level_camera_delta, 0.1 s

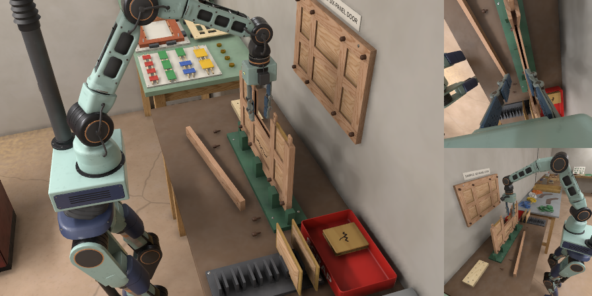R 82 871 1287, 0 100 -3, 96 1 27, 38. Base. Camera 1953, -3 62 79, 100 5 0

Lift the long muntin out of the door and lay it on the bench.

R516538526501500499500 B500500500
